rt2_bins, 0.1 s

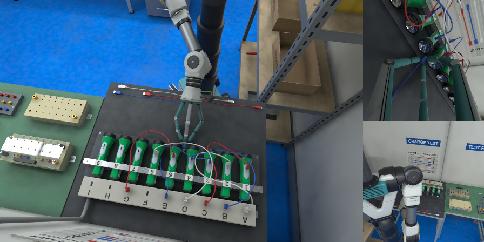R 419 -305 826, 72 -46 -53, -24 -87 43, 22, tips 0 -17 199, 15 9 199, -15 9 199. Base. Camera 668 -429 1594, -39 16 -91, 40 92 0

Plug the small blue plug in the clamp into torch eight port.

0 128 128 126 128 128 128 231 128 127 129 130 129 130 126 130 130 128 128 128
